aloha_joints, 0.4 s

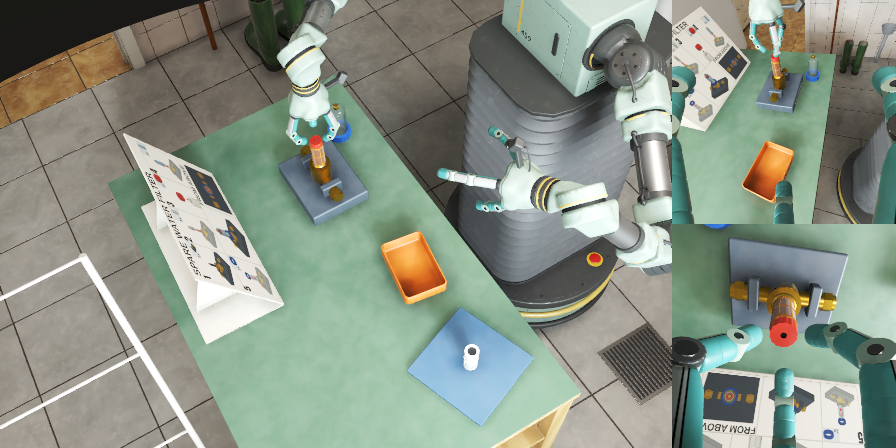R joints 101 17 -97 62 -116 112 121, 615 -119 212, 0 0 -100, 39 92 0, 41, tips 0 -29 147, 24 14 147, -25 15 147. L joints 50 58 -7 108 -91 97 -123, 457 253 377, 29 -88 -39, -83 -43 36, 142, tips 0 82 147, 71 -41 147, -71 -41 147. Torso joints 346. Camera 1020 938 1603, -20 -50 -84, -87 49 -9
[0.864, 1.017, -0.128, 1.887, -1.588, 1.695, -2.148, 1.00, 0.000, 0.082, 0.147, 0.071, -0.041, 0.147, -0.071, -0.041, 0.147, 1.765, 0.298, -1.685, 1.088, -2.024, 1.959, 2.117, 0.29, 0.000, -0.029, 0.147, 0.024, 0.014, 0.147, -0.025, 0.015, 0.147, 0.346]

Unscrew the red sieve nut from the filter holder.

[0.864, 1.017, -0.128, 1.887, -1.587, 1.695, -2.148, 1.00, 0.000, 0.082, 0.147, 0.071, -0.041, 0.147, -0.071, -0.041, 0.147, 1.695, 0.307, -1.611, 1.106, -2.122, 1.981, 2.861, 0.12, 0.000, -0.021, 0.144, 0.016, 0.009, 0.144, -0.017, 0.010, 0.144, 0.346]
